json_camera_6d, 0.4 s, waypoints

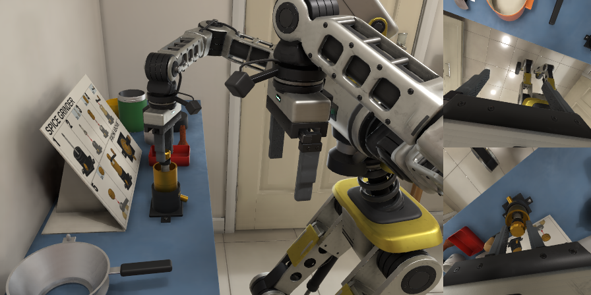R -137 13 958, -3 90 43, -27 41 -87, 37. L 95 31 564, -2 90 43, -17 -43 89, 110. Base. Camera 589, 2 -90 -43
{"right": {"position": [-0.137, 0.013, 0.958], "rotation": [0.961, 0.141, -0.236, -0.274, 0.406, -0.872], "gripper": 0.037}, "left": {"position": [0.095, 0.031, 0.564], "rotation": [-0.985, 0.052, -0.165, -0.171, -0.431, 0.886], "gripper": 0.110}, "base": [0.000, 0.000, 0.000]}

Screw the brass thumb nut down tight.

{"right": {"position": [-0.138, 0.014, 0.958], "rotation": [0.931, -0.137, 0.340, 0.365, 0.411, -0.835], "gripper": 0.005}, "left": {"position": [0.095, 0.030, 0.564], "rotation": [-0.985, 0.052, -0.165, -0.171, -0.431, 0.886], "gripper": 0.110}, "base": [0.000, 0.000, 0.000]}
